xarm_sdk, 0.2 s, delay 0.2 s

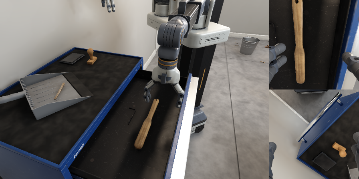R 538 18 351, 0 0 -100, 0 100 0, 126, tips 0 -75 146, 12 74 147, -12 74 147. L 525 598 121, 2 0 -100, -70 71 -1, 96, tips 0 57 146, 12 -56 147, -12 -56 147. Camera 814 1002 534, -32 -74 -59, -91 41 -2
right.set_servo_cartesian([537.8, 18.1, 350.9, 180.0, 0.0, 179.9])
right.set_gripper_position(850)
right.move_thumb(0.0, -74.9, 145.6)
right.move_index(11.5, 73.6, 146.7)
right.move_middle(-11.5, 73.6, 146.7)
left.set_servo_cartesian([525.4, 597.7, 121.2, -179.3, 0.9, -135.2])
left.set_gripper_position(645)
left.move_thumb(0.0, 57.0, 145.7)
left.move_index(11.5, -55.7, 146.6)
left.move_middle(-11.5, -55.7, 146.7)

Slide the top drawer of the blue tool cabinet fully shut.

right.set_servo_cartesian([537.8, 18.2, 351.0, 180.0, 0.0, 179.9])
left.set_servo_cartesian([455.5, 665.2, 144.0, -179.8, 0.8, -135.2])
left.set_gripper_position(674)
left.move_thumb(0.0, 58.9, 145.6)
left.move_index(11.5, -58.3, 146.6)
left.move_middle(-11.5, -58.2, 146.9)
